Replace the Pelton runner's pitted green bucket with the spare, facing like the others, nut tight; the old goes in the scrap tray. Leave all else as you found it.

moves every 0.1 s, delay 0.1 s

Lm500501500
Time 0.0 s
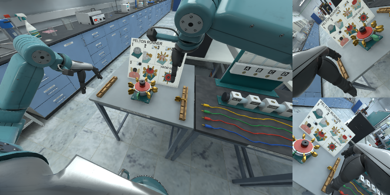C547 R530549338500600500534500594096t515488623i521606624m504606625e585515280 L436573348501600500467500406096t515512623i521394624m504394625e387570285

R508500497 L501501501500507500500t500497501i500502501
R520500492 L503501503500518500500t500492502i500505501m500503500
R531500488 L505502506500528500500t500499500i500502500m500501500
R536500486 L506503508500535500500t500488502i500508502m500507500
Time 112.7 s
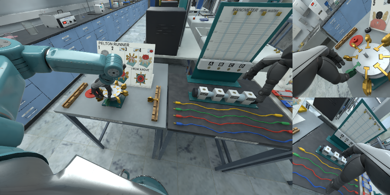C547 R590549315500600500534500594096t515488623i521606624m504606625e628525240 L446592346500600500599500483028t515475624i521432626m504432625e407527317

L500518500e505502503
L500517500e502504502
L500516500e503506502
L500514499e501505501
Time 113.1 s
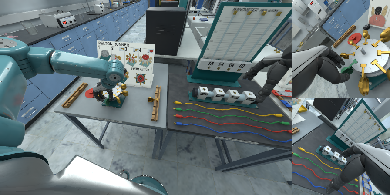C547 R590549315500600500534500594096t515488623i521606624m504606625e628524239 L447600345500600500599500483028t515475624i521432626m504432625e409528318

L500509499
hold
hold
Lt500497500i500504500m500503500
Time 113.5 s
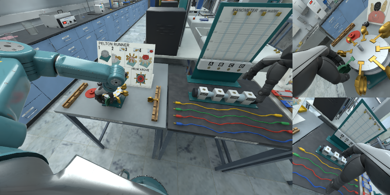C547 R590549315500600500534500594096t515488623i521606624m504606625e628525240 L447603345500600500599500484028t515475624i521432626m504432625e409530319

Lt500495500i500506500m500505500
Li500506500m500505500
Lt500496500i500507499m500505500
Lt500496500i500507499m500505500
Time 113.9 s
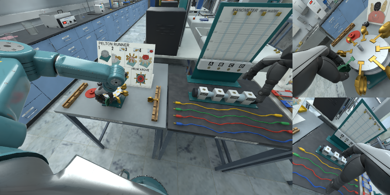C547 R590549315500600500534500594096t515488623i521606624m504606625e628525240 L447603345500600500599500483017t515470624i521439626m504437625e409530319

Li500506500m500505500
Lt500496500i500499500m500505500
Lt500496500m500505500
Lt500496500m500500499
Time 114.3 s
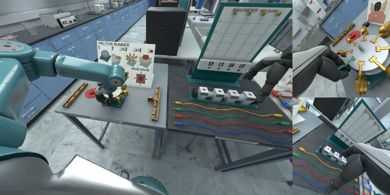C547 R590549315500600500534500594096t515488623i521606624m504606625e628525240 L447603345500600500599500484009t515466624i521441625m504442626e409530319

Lt500496500m500499499
Lt500496500
Lt500497499i500502499m500502499
Lt501492497i499506498m500506498
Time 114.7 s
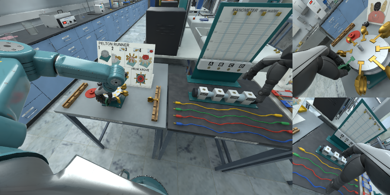C547 R590549315500600500534500594096t515488623i521606624m504606625e628525240 L447603345500600500599500483007t515462625i521440625m504441625e409530319

Lt501491496i499507498
Lt501489496i500507498m500506498
Lt501487495i500508498m501506498
Lt501484494i500509497m501507497
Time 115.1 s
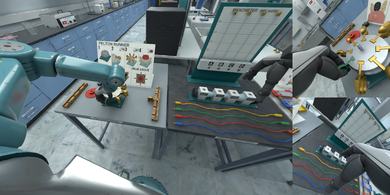C547 R590549315500600500534500594096t515488623i521606624m504606625e628525240 L447603345500600500599500483004t516462624i521442625m504443625e409530319

hold
hold
L500499500501500499500
L500497500503500499500
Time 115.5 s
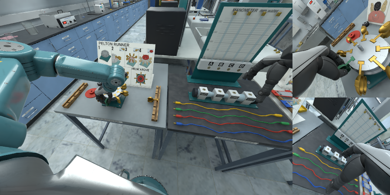C547 R590549315500600500534500594096t515488623i521606624m504606625e628525240 L447603345500600500599500483004t516461624i522443625m504442625e409530319

L500495500505500499500
L500495500505500499500
L500495500
L501495500502500500500t502483493i499509496m500508496
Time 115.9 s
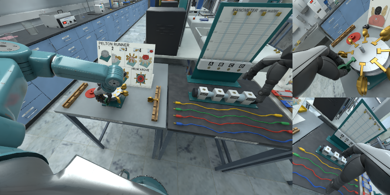C547 R590549315500600500534500594096t515488623i521606624m504606625e628525240 L447602345502600505599499483004t515461624i522443625m504442625e407529318

L501495500t502481492i499511495m500509496
L500495501t502478491i499513495m500510496
L500495501t502478490
L500494500m501510495
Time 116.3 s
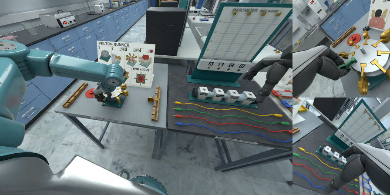C547 R590549315500600500534500594096t515488623i521606624m504606625e628525240 L447600346501600507599500483003t515461623i522443624m503443625e407529318

L500496499t502484494i498508497m501508496
Lt502486495
hold
hold
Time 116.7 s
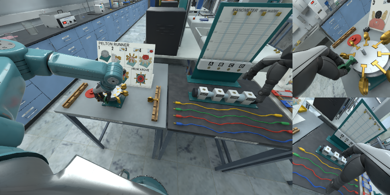C547 R590549315500600500534500594096t515488623i521606624m504606625e628525240 L447598345501600507599500483003t516461624i521443625m503443625e407528317

L500490501498500500500
L500481501496501501500
L499476501496510501500
L499478502496520501500t501482493i499510496
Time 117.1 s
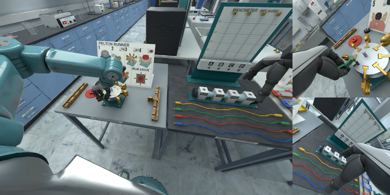C547 R590549315500600500534500594096t515488623i521606624m504606625e628525239 L447593345501600503598500481003t516461624i521443625m503443625e406527317

L498481502497531501500t502480491i499511495m501509495e482489487
L498486502499539500500t502477490i499513494m501510495e474493480
L498489502500543500500t502478490e467500474
L497491502500544500500i500513495e465506469
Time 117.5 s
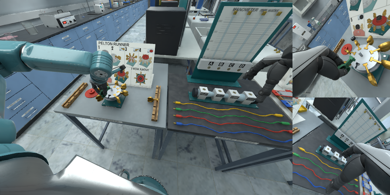C547 R590549315500600500534500594096t515488623i521606624m504606625e628525239 L446586346501600500579499438002t516461623i520443624m503443625e399523311

L497493502499543500500
L498493502500540500500
L498494502500532500500
L499496501500523499500
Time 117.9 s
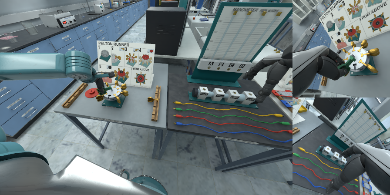C547 R590549315500600500534500594096t515488623i521606624m504606625e628525240 L445582347500600499526500404002t516461623i522443624m503443625e383528296

L499498501500513499500
hold
L500500500
hold
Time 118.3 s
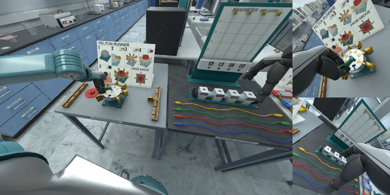C547 R590549315500600500534500594096t515488623i521606624m504606625e628525239 L445582347500600500515499401002t516461623i522443624m503443625e381530292

hold
B500502500
B499506500
B498513500
B497521500
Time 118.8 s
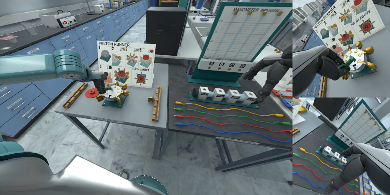C547 R590549315500600500534500594096t515488623i521606624m504606625e628525239 L444582347500600499515499401002t516461623i522443624m503443625e381530292

B497529500
Lt501479491m501511494 B496535500
B495541500
B494546500
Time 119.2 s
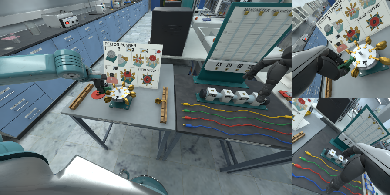C547 R590549315500600500534500594096t515488623i521606624m504606625e628525239 L444582347500600499515499401002t516461623i522443624m503443625e381530292

B494552500
B493557500
B493561500
B492564500
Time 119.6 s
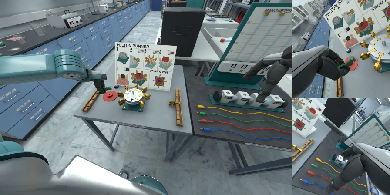C547 R590549315500600500534500594096t515488623i521606624m504606625e628525239 L445582347500600499515499401002t516461623i522443624m503443625e381530292

B492566500
B492569500
B492571500
B491571500
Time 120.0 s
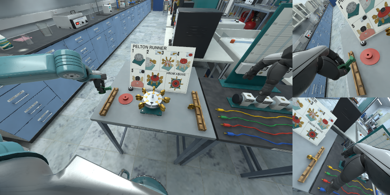C547 R590549315500600500534500594096t515488623i521606624m504606625e632525239 L444582347500600499515499401002t516461623i522443624m503443625e385530291

B491571500
B491570500
B492569500
B492567500
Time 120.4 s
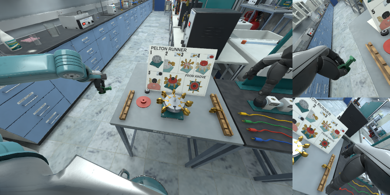C547 R590549315500600500534500594096t515488623i521606624m504606625e632525239 L445582347500600499515499401002t516461623i522443624m503443625e385530292

B492564500
B493560500
B493555500
B494551500
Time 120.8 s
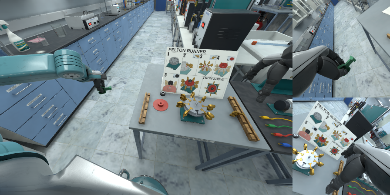C547 R590549315500600500534500594096t515488623i521606624m504606625e631525239 L445582347501600499515499401002t516461623i522443624m503443625e384530292

B495546500
B495540500
B496533500
Lt500479491m502512494 B497527500
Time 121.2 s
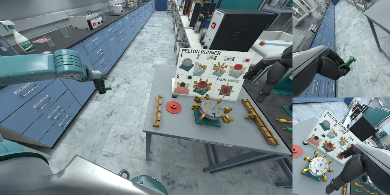C547 R590549315500600500534500594096t515488623i521606624m504606625e630525239 L445582347501600499515499401002t516461623i522443624m503443625e383530292

B497520500
B498513500
B499506500
B500503498
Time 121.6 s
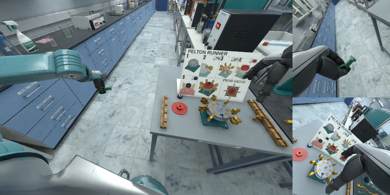C547 R590549315500600500534500594096t515488623i521606624m504606625e629525239 L445582347501600499515499401003t515461623i522444624m504443626e382530292

B501505494
B502510490
B502516485
B502521480
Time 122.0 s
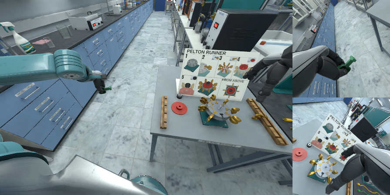C547 R590549315500600500534500594096t515488623i521606624m504606625e628525240 L444582347500600499515499401003t515461623i522444624m504443626e381530291

B503525475
B504530471
B505534466
B506538462
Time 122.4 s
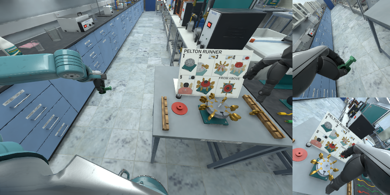C547 R590549315500600500534500594096t515488623i521606624m504606625e628525240 L445582347500600499515499401003t515461623i522444624m504443626e381530292

B506542458
B507545455
B508549451
B508553447
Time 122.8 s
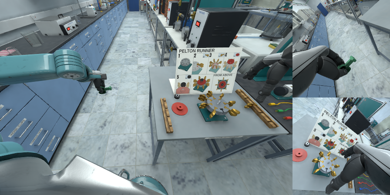C547 R590549315500600500534500594096t515488623i521606624m504606625e628525240 L445582347500600499515499401003t515461623i522444624m504443626e381530293

B509556443
B510559441
B510561438
B511564436
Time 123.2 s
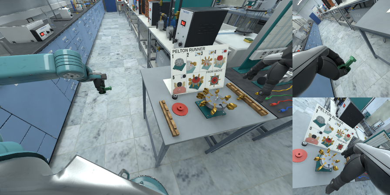C547 R590549315500600500534500594096t515488623i521606624m504606625e631525241 L445582347500600499515499401003t515461623i522444624m504443626e382530288

B511566433
B512568431
B512570430
B513572429
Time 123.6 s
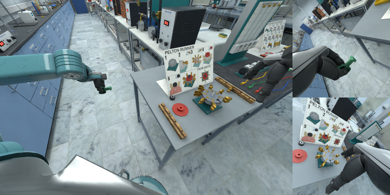C547 R590549315500600500534500594096t515488623i521606624m504606625e628525240 L445582347500600499515499401003t515461623i522444624m504443626e381530293

B513572427
B513573426
Lt502479491i498512495m500513492 B513573426
B513573426
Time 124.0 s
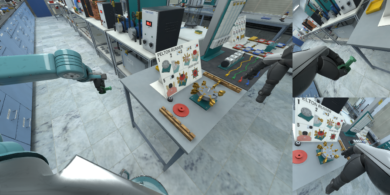C547 R590549315500600500534500594096t515488623i521606624m504606625e628525240 L445582347500600499515499401002t515461623i521444624m504443625e381530293

B513573426
B513573427
B513572428
B513571428
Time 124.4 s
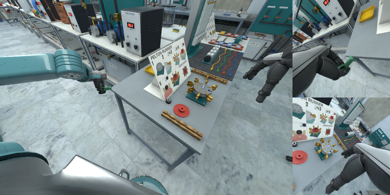C547 R590549315500600500534500594096t515488623i521606624m504606625e628525240 L445582347500600499515499401002t515461624i520443624m502444625e381530293

B512570430
B512568432
B511566434
B511563436
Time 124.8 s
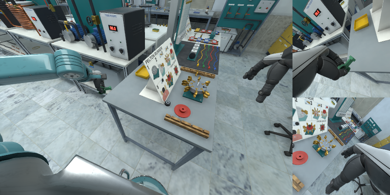C547 R590549315500600500534500594096t515488623i521606624m504606625e628525239 L445582347500600499515499401002t515461624i520443624m502444625e381530292

B510561438
B510558441
B509555444
B508552448
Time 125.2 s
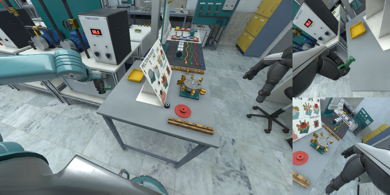C547 R590549315500600500534500594096t515488623i521606624m504606625e630525241 L445582347500600499515499401002t515461624i520443624m502444625e382530289

Lt500479491m502513493 B507549452
B507545455
B506540459
B505536463
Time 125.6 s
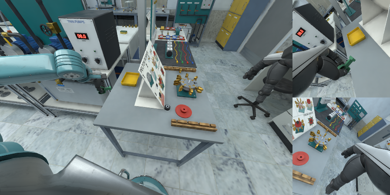C547 R590549315500600500534500594096t515488623i521606624m504606625e628525239 L445582347500600499515499401002t515461624i520443624m502444625e381530292

B504533467
B504529472
B503524477
B503519481
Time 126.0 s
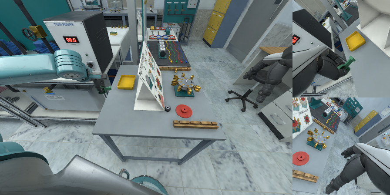C547 R590549315500600500534500594096t515488623i521606624m504606625e628525239 L445582347500600499515499401002t515461624i520443624m502444625e381530292

B502514485
B501509490
B500505495
hold
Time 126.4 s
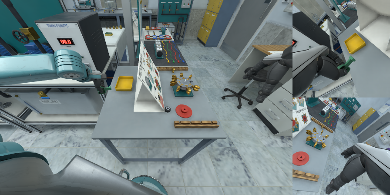C547 R590549315500600500534500594096t515488623i521606624m504606625e628525239 L445582347500600499515499401002t515461624i520443624m502444625e381530292

hold
hold
hold
L500500502
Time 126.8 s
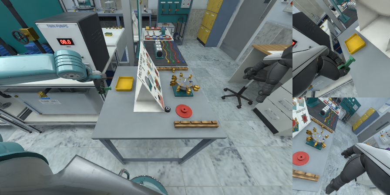C547 R590549315500600500534500594096t515488623i521606624m504606625e628525240 L445582347500600499515499401002t515461624i520443624m502444625e381530292

L503503512500501500500
L506507523500502500500
L508512535500503500500t499479491i500512496
L509514543500503500500
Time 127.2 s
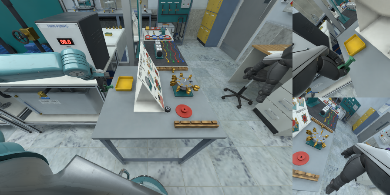C547 R590549315500600500534500594096t515488623i521606624m504606625e628525240 L447585356500600499513499401002t515461623i520443625m502444625e385528298

L510514547501503500500
L511514548501504500500e526494527
L512515548501504500500e529495527
L511515548501504500500
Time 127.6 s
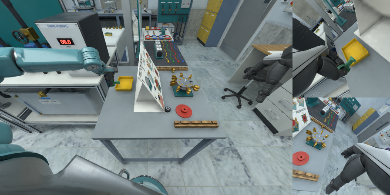C547 R590549315500600500534500594096t515488623i521606624m504606625e628525240 L451591373500600499508499400002t514461624i521444625m502444625e392527306

L511515548501504500500
L511514548501503500500
L511515546501503499500
L509516541501503500500e534509518
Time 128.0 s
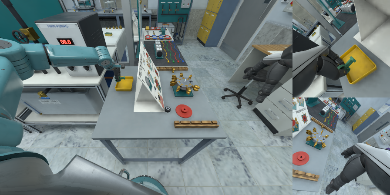C547 R590549315500600500534500594096t515488623i521606624m504606625e628525240 L456598396500600499503499400002t514461624i521444625m502444625e409529319

L506517529502503500500
L504515516
L501510507
hold
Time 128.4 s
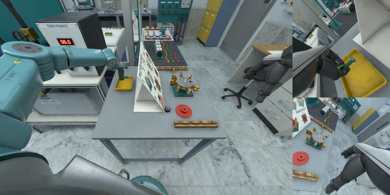C547 R590549315500600500534500594096t515488623i521606624m504606625e628525239 L458604404500600500500500400002t514461624i521444625m502444625e417532323

hold
hold
hold
L501508501
L503516501
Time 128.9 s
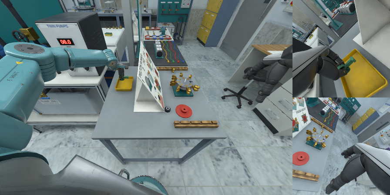C547 R590549315500600500534500594096t515488623i521606624m504606625e628525240 L458605404500600500500500400002t514461624i521444625m502444625e418533323

L503521501
L502519501
L500516500
L500511500
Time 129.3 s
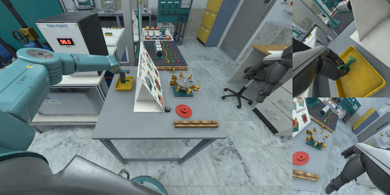C547 R590549315500600500534500594096t515488623i521606624m504606625e628525239 L459613405500600500500500400002t514461624i521444625m502444625e420538324

L500505500
L500502500
hold
hold
